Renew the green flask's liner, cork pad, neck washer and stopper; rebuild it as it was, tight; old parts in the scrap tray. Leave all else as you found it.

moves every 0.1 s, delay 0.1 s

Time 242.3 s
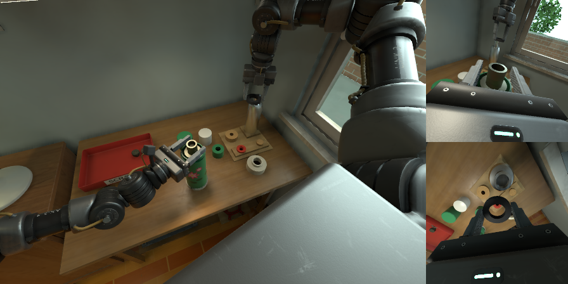C550 R544605398500600499599500483059e584524354 L488607339567500575575500433060e387592260

R515503526501510500500
R507506515501509499500
R502504507
hold
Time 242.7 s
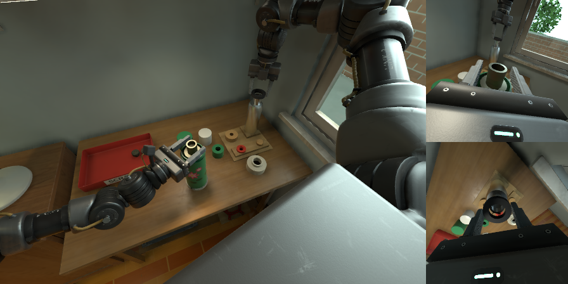C550 R548606406500600500596500471059e581525356 L488607339567500575575500433060e386592260

hold
hold
hold
hold
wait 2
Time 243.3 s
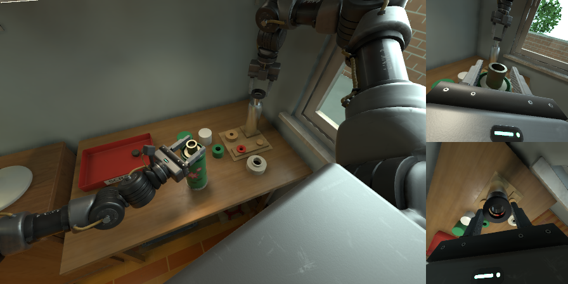C550 R548606406500600500596500471059e581525356 L488607339567500575575500433060e386592260

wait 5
R501501499
R501502500e500499500
R500504500e500499500
R499504500
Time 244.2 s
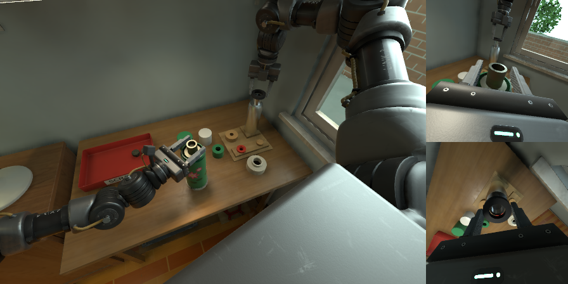C550 R548608406500600500596500471059e581526356 L488608339567500575575500433060e386592260

hold
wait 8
R500499499
hold
hold
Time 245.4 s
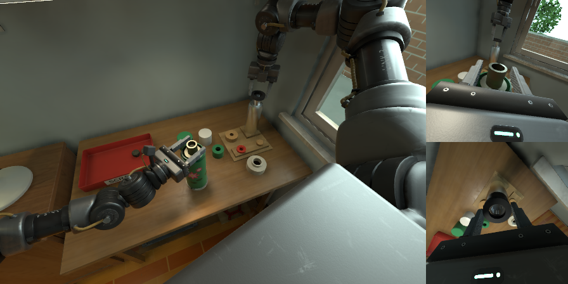C550 R548608406500600500596500471059e581526356 L488608339567500575575500433060e387592260

hold
R500509499
R500517499 L499500500500500500460
R501519500 L499500500500500500460
R500516501 L500500500500500500460
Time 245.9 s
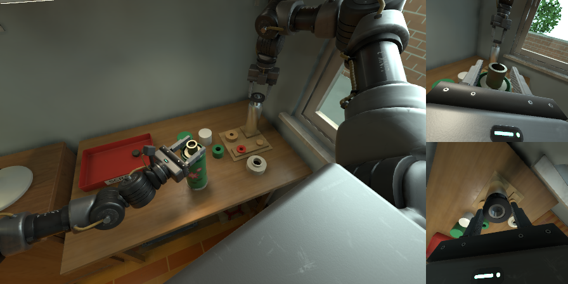C550 R548613406500600500596500471059e581529357 L488608339567500575575500433060e386592260

R500512500 L500500500500500500460
R499507499500501500515 L500500500500500500460
L500500499500500500490
R500500500 L500500499500500500490
